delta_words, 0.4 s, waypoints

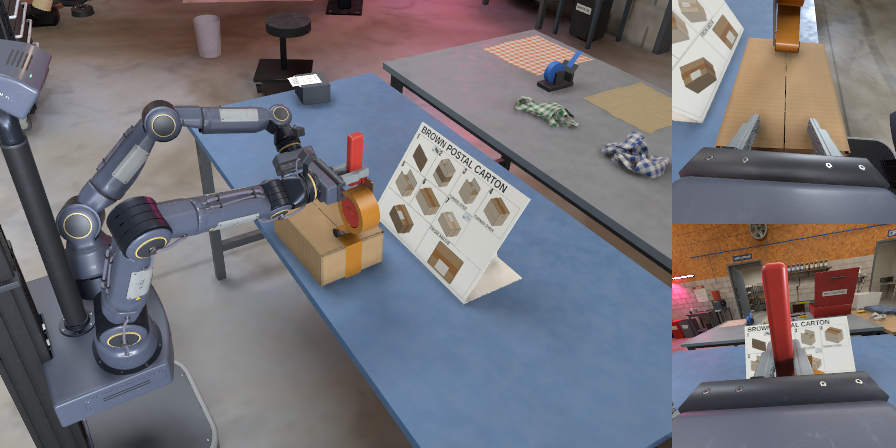R 60 769 1204, 85 -1 52, 52 3 -85, 22. L -69 964 1390, 39 63 -68, -87 0 -50, 69. Base. Camera 1083, 0 61 79, 100 -1 0

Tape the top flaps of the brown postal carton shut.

R left 28 down 4 away 46 tipnear 8 tipright 4 close 22 L down 10 away 1 tipaway 1 B500500500
